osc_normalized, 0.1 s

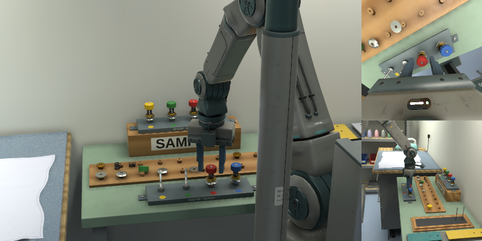R 465 98 71, 0 0 -100, -45 -89 0, 42. Base. Camera -845 465 791, 90 -20 -40, -22 -97 -2

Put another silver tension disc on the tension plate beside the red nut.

[0.064, -0.011, 0.025, 0.000, 0.000, 0.042, 0.23, 0.000, 0.000, 0.000]
